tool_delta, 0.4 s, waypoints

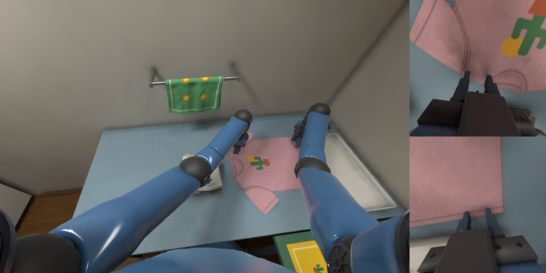R 496 698 513, 0 100 0, -12 0 99, 36. L 159 699 474, 0 100 0, 12 0 -99, 36. Base. Head 0 52. Camera 731, 0 78 62, 100 0 0

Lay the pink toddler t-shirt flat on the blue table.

R503500518 L497500518500500501500 B500500500 E500501
